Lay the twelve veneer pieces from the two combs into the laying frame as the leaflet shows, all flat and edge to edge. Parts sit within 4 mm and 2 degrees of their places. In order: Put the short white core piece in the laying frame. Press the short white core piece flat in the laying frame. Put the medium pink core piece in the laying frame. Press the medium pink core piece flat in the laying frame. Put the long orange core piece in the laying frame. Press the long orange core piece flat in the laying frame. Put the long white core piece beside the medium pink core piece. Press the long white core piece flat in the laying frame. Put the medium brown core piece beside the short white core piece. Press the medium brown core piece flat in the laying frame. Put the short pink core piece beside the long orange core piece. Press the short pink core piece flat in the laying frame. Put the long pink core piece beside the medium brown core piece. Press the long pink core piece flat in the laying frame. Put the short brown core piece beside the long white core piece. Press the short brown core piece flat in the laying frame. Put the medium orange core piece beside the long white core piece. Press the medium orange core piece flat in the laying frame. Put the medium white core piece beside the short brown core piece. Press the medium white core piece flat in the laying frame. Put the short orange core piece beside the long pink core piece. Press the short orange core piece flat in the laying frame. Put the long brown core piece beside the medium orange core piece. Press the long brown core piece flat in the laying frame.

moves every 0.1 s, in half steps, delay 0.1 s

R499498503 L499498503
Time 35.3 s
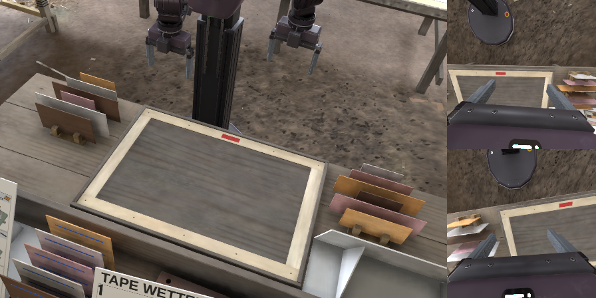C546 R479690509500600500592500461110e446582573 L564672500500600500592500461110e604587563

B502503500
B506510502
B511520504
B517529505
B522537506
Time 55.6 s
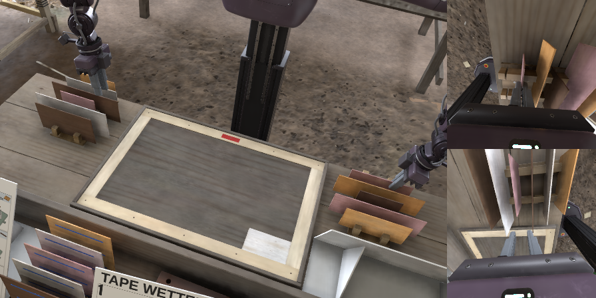C546 R429708502514598486533509594024e420612580 L645731444476597509467500406002e668616496

L497466503
L480452509
L448454522
L422466530
L406482536
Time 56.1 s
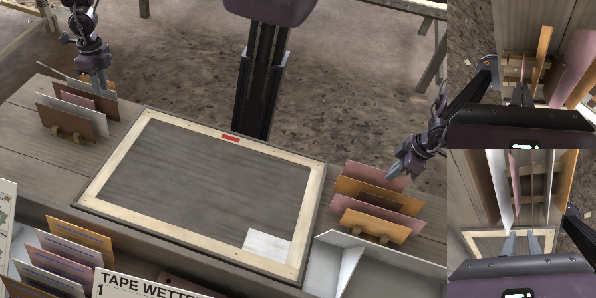C546 R429708502514598486533509594024e420612580 L635721448476597508467500406002e669607498

L401492537
L401496537
L403498539
L401498539
L398496534
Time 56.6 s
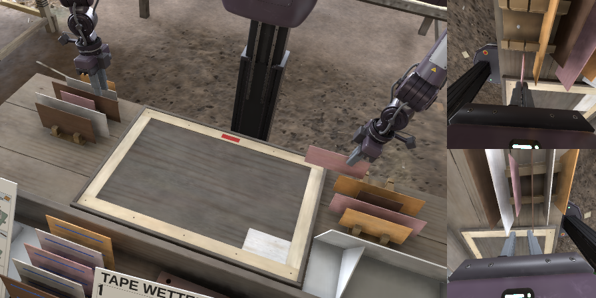C546 R429708502514598486533509594024e420612580 L607720458476597508467500406002e669613497

L398498528498502501500
L398500515494502502500e473572469
L395500495491500503500
L394502481489500504500
L397502475487500504500
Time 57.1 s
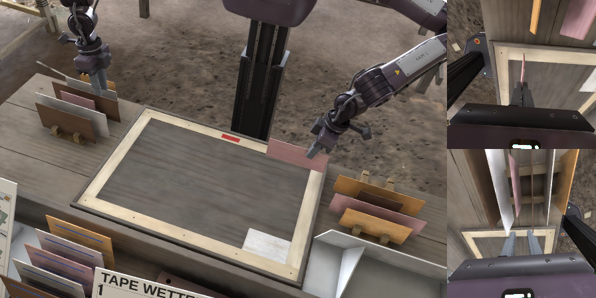C546 R429708502514598486533509594024e420612580 L578720459474596503467494406002e660634488

L397502475485500505500
L397502475485500507500
L396502474485500507500
L398502473487500504500
L398502473487500504500
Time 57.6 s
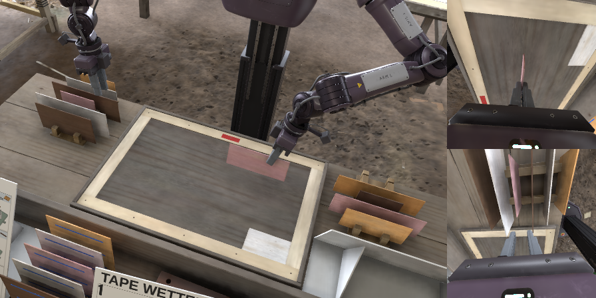C546 R429708502514598486533509594024e420612580 L551721452470595491467481407002e646649480

L398500473485500505500
L398500473485500505500
L398500473485498507500
L398500473485500507500
L398500473485500505500e417510479
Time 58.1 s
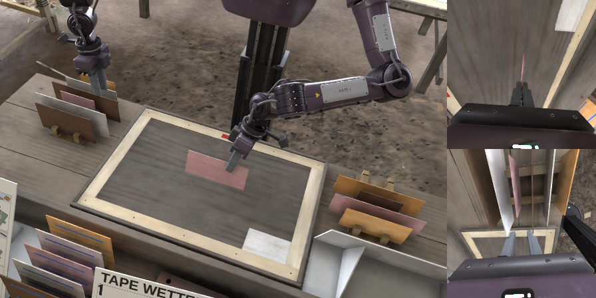C546 R429708502514598486533509594024e420612580 L519722443465591478468466411002e619660472

L398500473485500507500
L398500473485500507500
L398500473485500507500
L398500473485500507500
L404500473487500504500
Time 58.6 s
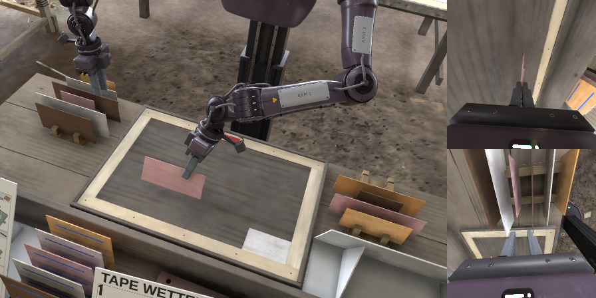C546 R429708502514598486533509594024e420612580 L493723435461586468470455416002e600661469

L411498475487500504500
L421500478487500506500
L435506482489500506500
L454514484493500504500
L475526487
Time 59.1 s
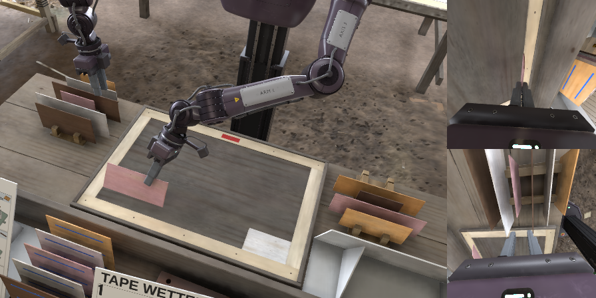C546 R429708502514598486533509594024e420612580 L469725429458581458472445421002e576656470

L491532491
L500532494499500503500
L503524497
hold
hold
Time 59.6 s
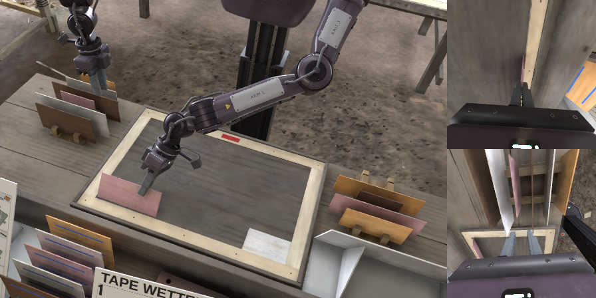C546 R429708502514598486533509594024e420612580 L467732427458580458472444422002e572657472

L505500503
hold
L503498501500500500522
hold
hold
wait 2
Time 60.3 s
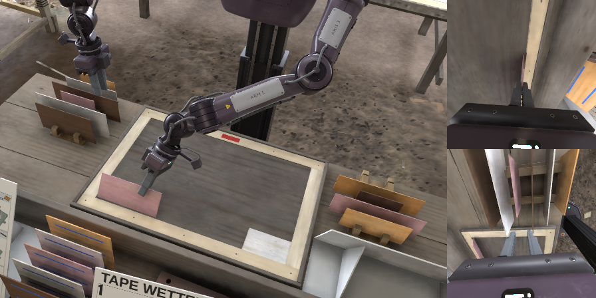C546 R429708502514598486533509594024e420612580 L467732427457580458472444422004e572657472

hold
hold
hold
L504498505498500501500
L506502511494500502500
L509506514489500504500
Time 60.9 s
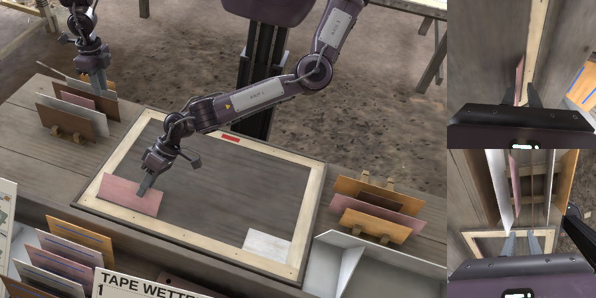C546 R429708502514598486533509594024e420612580 L467732427457579457472443422024e573657472

L510508518485500505500
L510510522489500504500
L509512520494500502500
L508514516
L507514515
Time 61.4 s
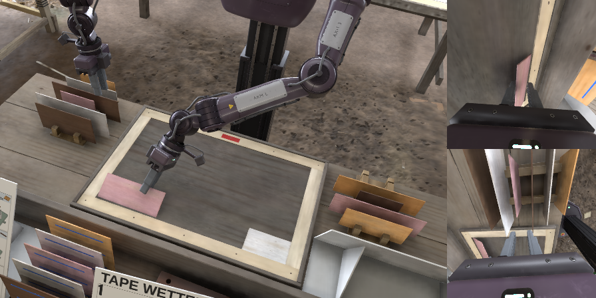C546 R429708502514598486533509594024e420612580 L469735432455574450474436428024e576660473

L508508516e498500501
L513500527e508500497
L510496518
L496498482
L487500462
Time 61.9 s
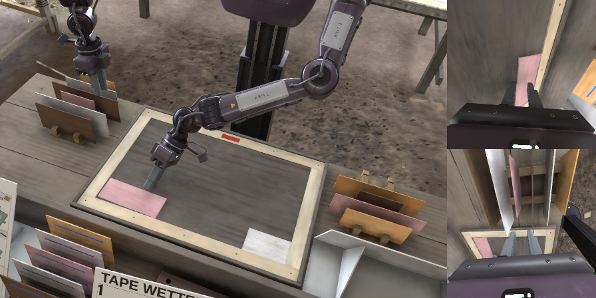C546 R429708502514598486533509594024e420612580 L470737436455574450474436428024e577660473

L491506473
L496508493
L495504504
L488502508
L484502510
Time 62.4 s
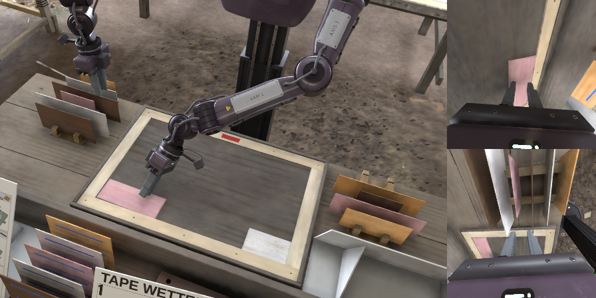C546 R429708502514598486533509594024e420612580 L467738431456574450474436428023e572659474

L482502504501500502500
L483504493
L485504486
hold
hold
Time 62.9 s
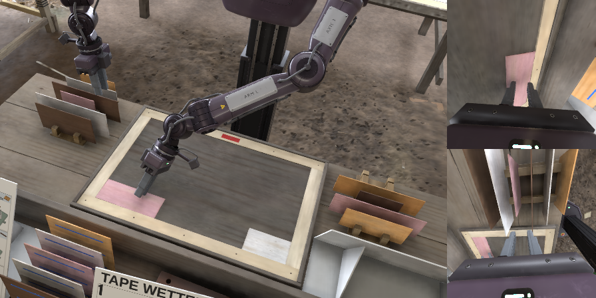C546 R429708502514598486533509594024e420612580 L465738430456574450474436428024e568658476

hold
hold
L502478499
L508456504
L537450511502500499500
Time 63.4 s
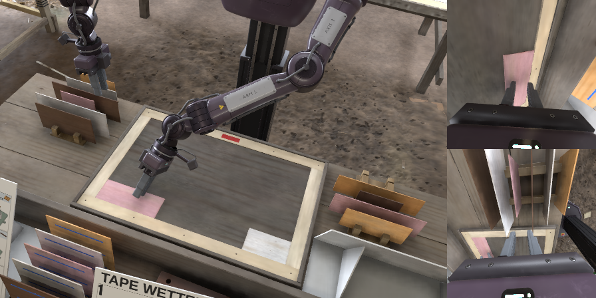C546 R429709502514598486533509594024e420612580 L464735429455574450474436428024e571658474

L573456516508500497500
L597470514510500499500e595504470
L609484512511500496500
L611492511513500496500
L609492510513500496500
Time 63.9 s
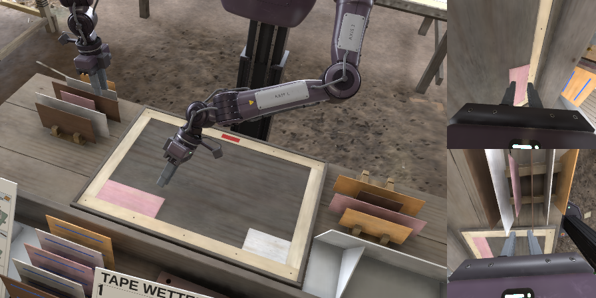C546 R429708502514598486533509594024e420612580 L486727433457579456473443423024e598659468

L609492510513500496500
L611492511513500496500
L611492511513500496500
L611492511513500494500e580476507
L611494511513500494500
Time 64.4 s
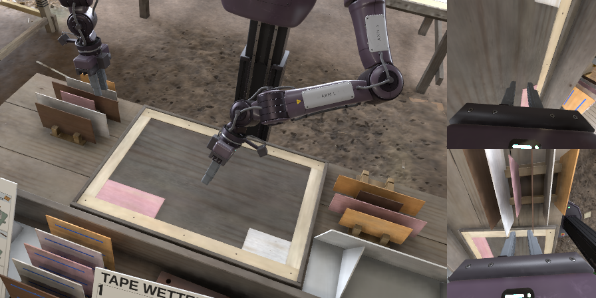C546 R429708502514598486533509594024e420612580 L516724436461585466471453417024e623656470

L611492511513500496500
L613492511513500496500
L613492511513500496500
L611492511513500496500
L609492512513500496500
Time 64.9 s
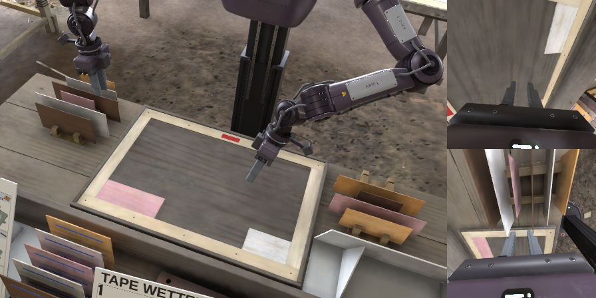C546 R429708502514598486533509594024e420612580 L546722439464590476469465412024e645645477

L611492509513500496500
L610494507513500496500
L610494507513500496500
L609494506513500496500
L609496504513500494500
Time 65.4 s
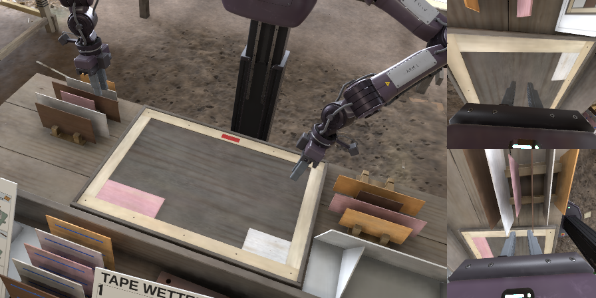C546 R429708502514598486533509594024e420612580 L576720441468594488468477408024e661630487

L609496499513500494500
L609498497511500496500
L609498497511500496500
L610500495513500496500
L608500495513500496500
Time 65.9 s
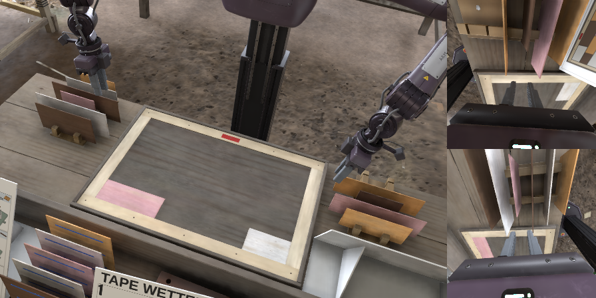C546 R429708502514598486533509594024e420612580 L607719441473596499467490406024e667618494

L606504494511500496500
L599510494509500497500
L575528496507500496500
L547544495505500496500
L524546496
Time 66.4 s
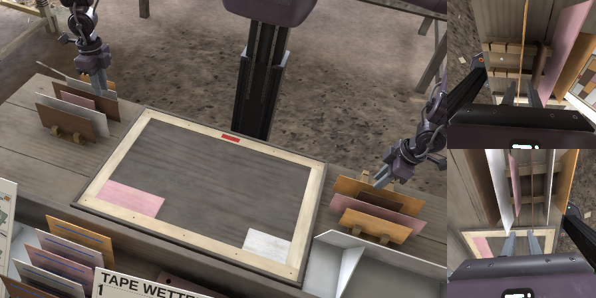C546 R429708502514598486533509594024e420612580 L632724439476597508467499406024e667619493

L512538498
L507522502
hold
hold
hold
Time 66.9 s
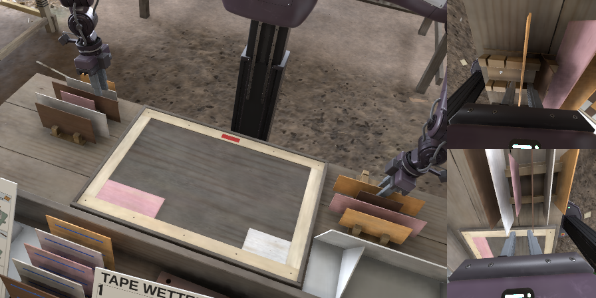C546 R429708502514598486533509594024e420612580 L634731438476597509467500406024e666622492

L498498501498500501476
hold
L501498502500500500500
hold
hold
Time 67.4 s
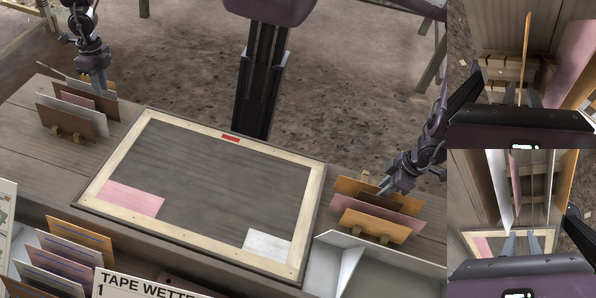C546 R429708502514598486533509594024e420612580 L634731438476597508467500406014e666621492

hold
R496500501 L499496503
R480500498503500503500 L497476503
R460500494509500508500 L491456505
R437502489513500513500 L466452513
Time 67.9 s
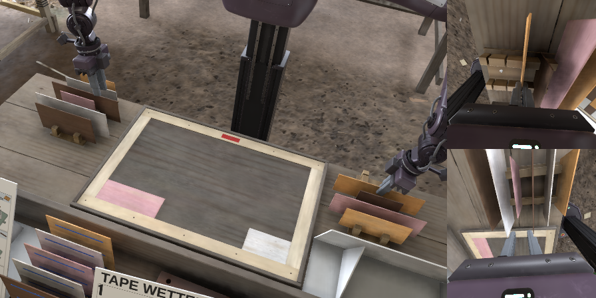C546 R426708501512599488533508594024e419611577 L634728438476597508467500406002e667619493

R424508487515502514500 L436460523
R427522489513502513500 L418476532
R439534493510500511500 L407490537
R460542501 L403496539
R478544503501500504500 L405498538
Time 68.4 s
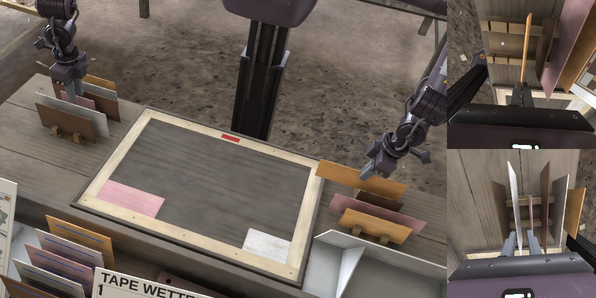C546 R408715498501600499533500594024e418610562 L613721445476597508467500406002e667618493

R487540504 L405498538e484532476
R493530504 L405496536
R497516503 L404496534
L404498534
R503498501 L404498522496500501500
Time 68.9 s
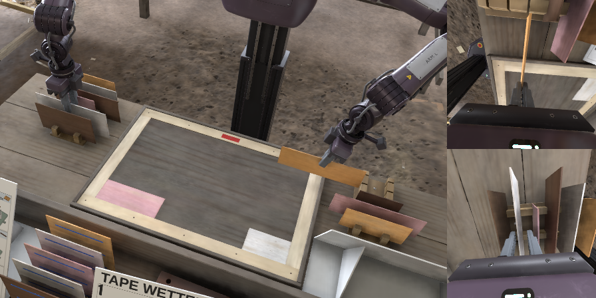C546 R405723498500600500533500594024e418612559 L586720455476597508467500406002e661629486

L403498505492500503500
L404502479485500507500
L409504456480500509500
L414502444477500508500
L415502440475500508500e445532468
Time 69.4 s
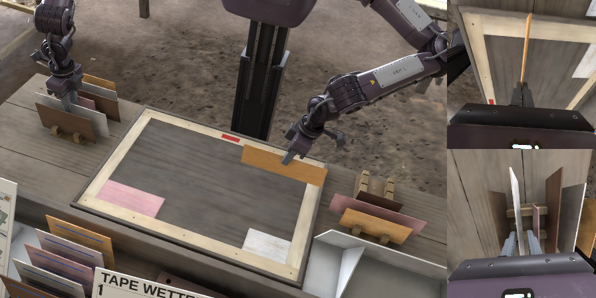C546 R405723498500600499533500594024e418611559 L560721450471596496467487406002e647643476

L415502440476500510500
L415502440476500510500
L415502440475500508500
L416502439475500508500
L416502439476500510500
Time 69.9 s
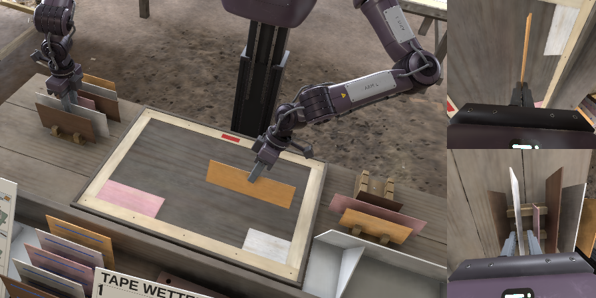C546 R405723498500600499533500594024e418612560 L535722432464590476469464412002e631651470

L417500441476500510500
L425500445479500507500
L435502452483500506500
L447508461487500506500
L459514467491500505500
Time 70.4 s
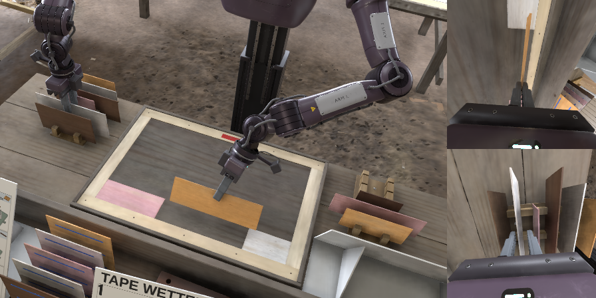C546 R405723498500600499533500594024e418612560 L514723417459582460472447420002e615655466

L476524479
L492530488498500501500e473502496
L500532494498500501500
L501526496
L502514499
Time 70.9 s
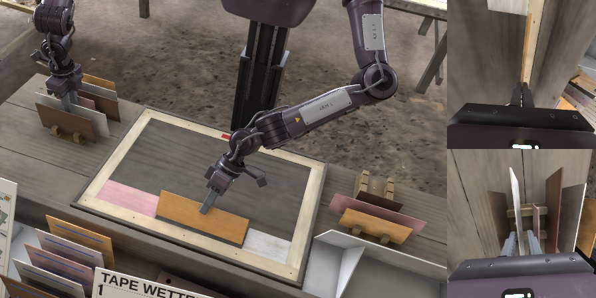C546 R405723498500600499533500594024e418611560 L508730412458580457473444422002e610656466

hold
hold
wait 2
L505500503
L507500502
hold
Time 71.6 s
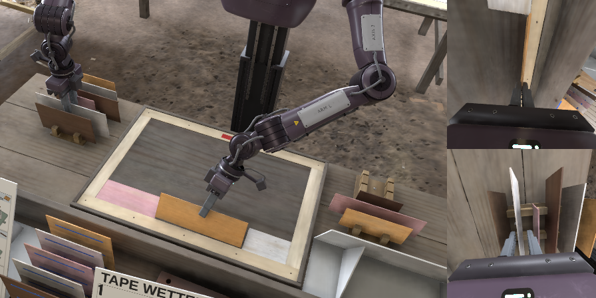C546 R405723498500600499533500594024e418612560 L509732412457580457473444422002e610656466

L504500501
hold
hold
R503498501500500500476 L503500501499500498522
hold
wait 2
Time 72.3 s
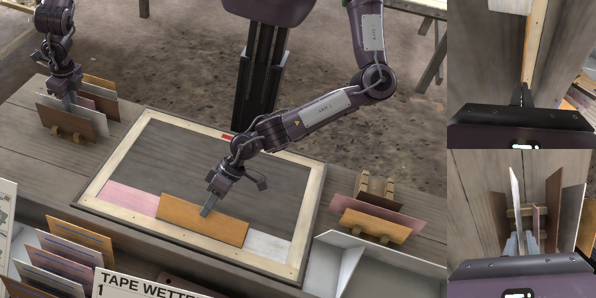C546 R405723498501600499533500594004e418612559 L509732412457580457473444422009e610656466

hold
hold
L504500505498500501500
L506504511492500503500
L508508516489500504500
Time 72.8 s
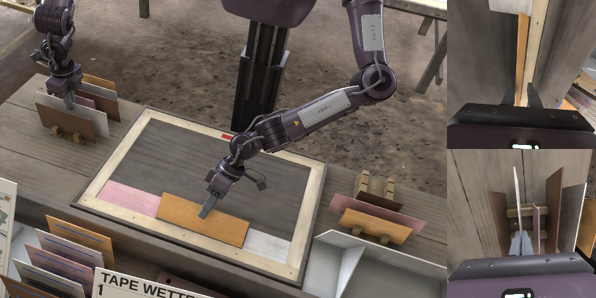C546 R405723498501600499533500594002e418612560 L509732413457579455473442423024e611657467

L509508520487500506500
L511510520489500506500
L511514520
L508514516498500501500
L506512513
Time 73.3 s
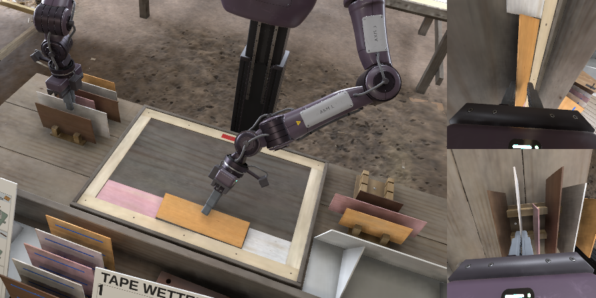C546 R405723498501600499533501594002e418612560 L511736418455574450474436428024e615659469

L508508518
L512502530
L507498515
L492496477
L487500462
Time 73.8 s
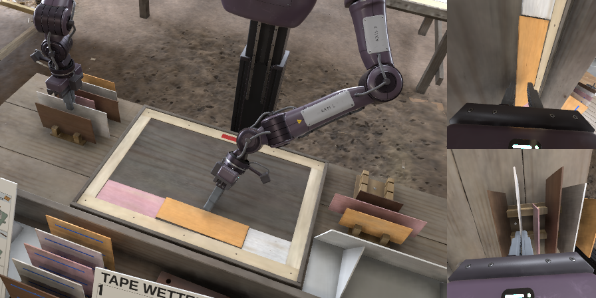C546 R405723498500600499533501594002e418612560 L511737419455574450474436428024e615659470

L492506477
L504508492
L513508496
L521506493
L523506492
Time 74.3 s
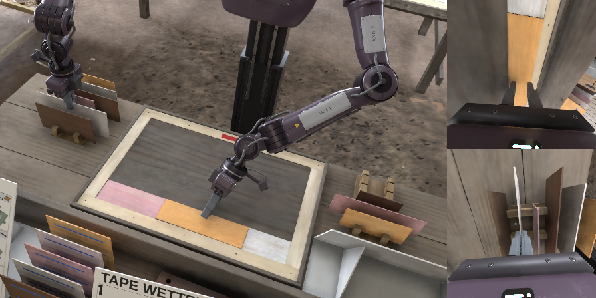C546 R405723498501600499533501594002e418612560 L511738416454574450475435428023e614659469

L518506490
L507506483
L502506480
L501504483
hold
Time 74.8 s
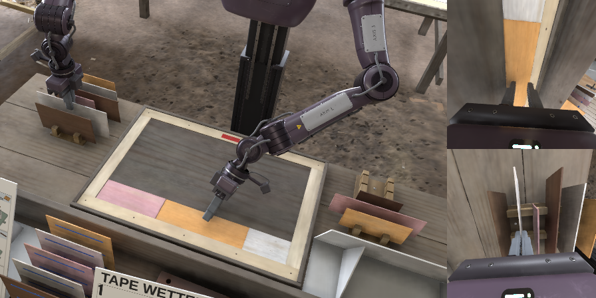C546 R405723498500600499533501594002e418612559 L512738414455574451474436428024e613659469

hold
hold
R504474501 L505482496
R512452498 L511458501
R540448489 L531444517502498499500e540476493
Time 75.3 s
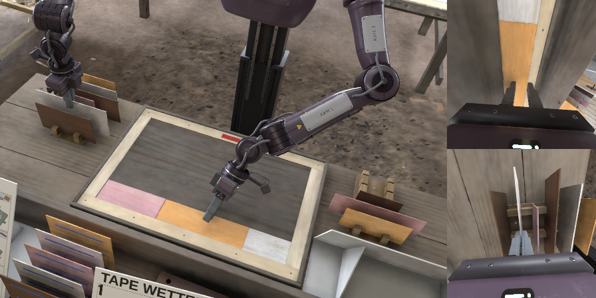C546 R406718498501600499533500594002e418611562 L512734413455574450474436428024e615658468

R571458478 L559446531507500496500
R589474470 L581456534511500494500
R598490465 L594468534513498494500
R602496466 L597476533515500493500
R601496466 L597476533515500493500
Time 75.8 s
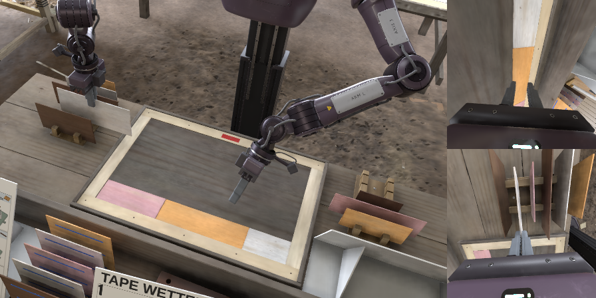C546 R430712490500600500533500594002e418610555 L533723421459581457472445422024e635649471

R599498467 L598474535515500493500
R601496466 L599474537515500493500
R602496466 L602474533515498493500
R597496463498500501500 L601476531516498490500
R580500456487500504500e521500436 L602478529516500490500
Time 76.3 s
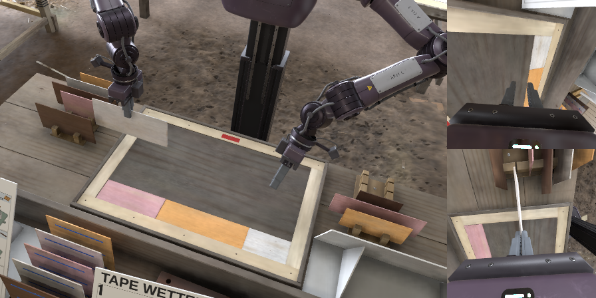C546 R457712480500600499533501594002e422611537 L560716430466588468470458415024e653636479

R559502449475500508500 L603480525516500492500
R536502450468500511500 L605482524518498492500
R518504454466500511500 L602482521520498489500
R513504456466500511500 L602484516520500489500
R512504454466500511500 L603488512518500490500
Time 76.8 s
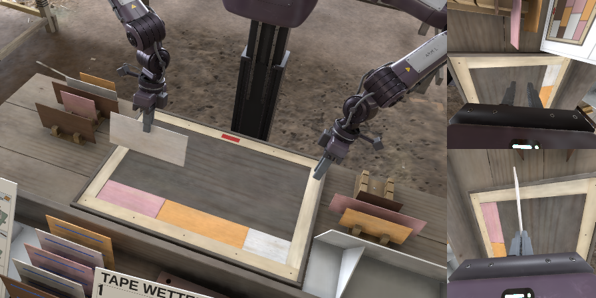C546 R467713466490595472532530590002e424613530 L589711436474595483467475409024e664621489

R515506444470500510500 L600490509518498490500
R519506437476500510500e521512457 L593490507518498492500
R521512438484500508500 L571492504515500493500
R518520447491500503500 L547496503509500495500
R508528468 L523496505
